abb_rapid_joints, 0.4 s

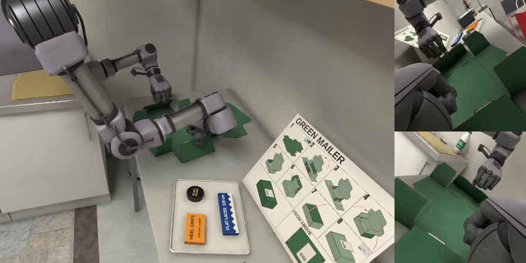R joints 15 2 86 53 -98 -81, 462 -135 54, 0 22 -98, -1 97 22, 10, tips 16 18 108, 22 42 64, 5 44 74, -11 40 66, -27 38 60. L joints 14 3 89 53 -98 -80, 457 141 54, 0 -21 -98, -1 98 -21, 10, tips 15 -18 108, 22 -41 64, 5 -44 74, -11 -40 66, -27 -38 60. Torso joints 595. Base. Camera -20 -855 722, 46 66 -59, 85 -53 7
T_ROB_R: MoveAbsJ [15.4,2.5,86.3,53.0,-98.4,-81.5], vmax, fine, tool0;
T_ROB_R: g_MoveTo 9.9;
T_ROB_R: Set_thumb [15.6,17.9,108.1];
T_ROB_R: Set_index [21.7,42.1,64.0];
T_ROB_R: Set_middle [5.0,43.6,74.3];
T_ROB_R: Set_ring [-11.3,40.2,66.1];
T_ROB_R: Set_little [-27.1,37.9,59.6];
T_ROB_L: MoveAbsJ [13.9,3.1,88.6,53.0,-97.7,-80.0], vmax, fine, tool0;
T_ROB_L: g_MoveTo 9.6;
T_ROB_L: Set_thumb [15.2,-17.9,108.0];
T_ROB_L: Set_index [21.6,-41.4,63.7];
T_ROB_L: Set_middle [5.0,-43.6,74.3];
T_ROB_L: Set_ring [-11.3,-40.0,66.2];
T_ROB_L: Set_little [-27.0,-37.6,59.6];
Set_torso [595.3];
Set_base [0.0,0.0,0.0];

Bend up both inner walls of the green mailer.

T_ROB_R: MoveAbsJ [17.3,3.8,72.1,65.5,-91.7,-91.4], vmax, fine, tool0;
T_ROB_R: g_MoveTo 9.6;
T_ROB_R: Set_thumb [15.5,18.8,107.9];
T_ROB_R: Set_index [21.3,41.7,64.0];
T_ROB_R: Set_middle [5.0,43.6,74.4];
T_ROB_R: Set_ring [-11.3,40.0,66.6];
T_ROB_R: Set_little [-27.1,37.8,58.9];
T_ROB_L: MoveAbsJ [15.5,4.6,74.8,65.9,-90.6,-89.9], vmax, fine, tool0;
T_ROB_L: g_MoveTo 9.1;
T_ROB_L: Set_thumb [15.4,-18.6,108.3];
T_ROB_L: Set_index [21.2,-40.8,64.1];
T_ROB_L: Set_middle [5.0,-43.4,74.8];
T_ROB_L: Set_ring [-11.3,-40.3,66.6];
T_ROB_L: Set_little [-27.1,-36.9,59.5];
